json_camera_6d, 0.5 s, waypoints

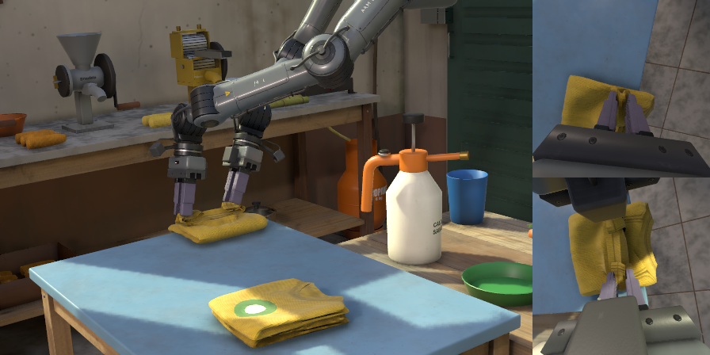R -80 49 1879, -25 96 -15, -55 -1 84, 19. L -189 75 1813, -7 100 -3, -55 -1 84, 18. Base. Camera 1337, -6 -97 -24
{"right": {"position": [-0.080, 0.049, 1.879], "rotation": [-0.800, -0.286, -0.527, -0.547, -0.011, 0.837], "gripper": 0.019}, "left": {"position": [-0.189, 0.075, 1.813], "rotation": [-0.832, -0.079, -0.549, -0.550, -0.015, 0.835], "gripper": 0.018}, "base": [0.000, 0.000, 0.000]}

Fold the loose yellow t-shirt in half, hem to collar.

{"right": {"position": [-0.078, 0.035, 1.877], "rotation": [-0.781, -0.283, -0.556, -0.556, -0.087, 0.826], "gripper": 0.019}, "left": {"position": [-0.189, 0.061, 1.810], "rotation": [-0.821, -0.076, -0.566, -0.560, -0.089, 0.824], "gripper": 0.018}, "base": [0.000, 0.000, 0.000]}
